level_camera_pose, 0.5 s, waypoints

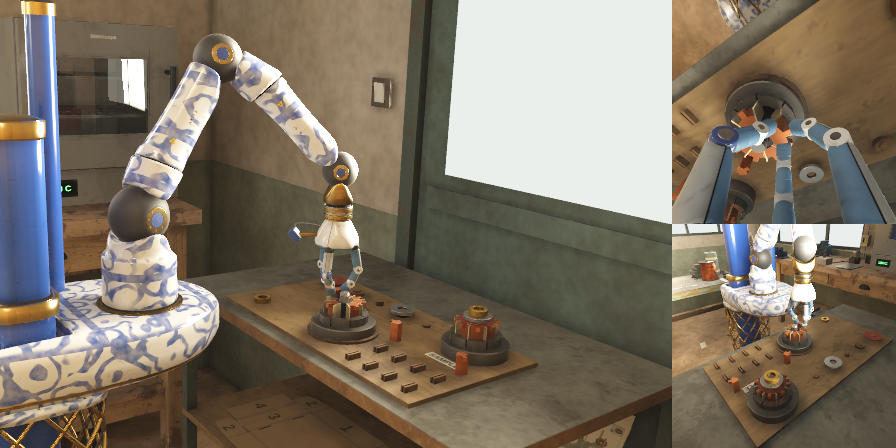R 20 485 1507, 0 100 0, 40 -1 92, 17, tips 0 -18 146, 13 8 147, -15 8 146. Base. Camera 583, 1 23 97, 100 -5 0
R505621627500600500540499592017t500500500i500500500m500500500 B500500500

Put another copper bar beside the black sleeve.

R505622627500600500540499592003t500512494i484491490m517490490
